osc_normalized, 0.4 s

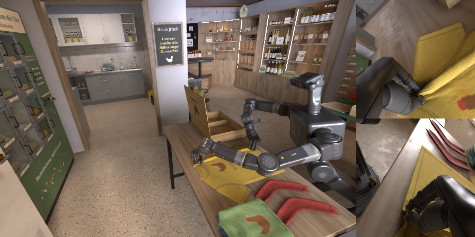R 339 -27 816, 0 0 -100, -43 90 0, 1, tips 14 35 125, 25 49 125, 4 52 126, -13 47 122, -28 49 109. L 700 183 816, 0 0 -100, -55 84 0, 0, tips 14 -34 125, 19 -49 125, 4 -48 125, -12 -46 121, -28 -88 110. Base. Camera 596 1067 1543, 24 -88 -42, -97 -24 -6

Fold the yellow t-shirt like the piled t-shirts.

[-0.011, 0.020, 0.077, 0.000, 0.000, 0.000, 1.00, 0.000, 0.000, 0.000, -0.003, 0.001, 0.001, 0.000, 0.000, 0.000, 0.000, 0.000, 0.000, 0.000, 0.000, 0.000, -0.005, 0.025, 0.072, 0.000, 0.000, 0.000, 1.00, 0.000, 0.000, 0.000, 0.000, 0.000, 0.000, 0.000, 0.000, 0.000, 0.000, 0.000, 0.000, -0.001, -0.007, 0.001, 0.000, 0.000, 0.000]
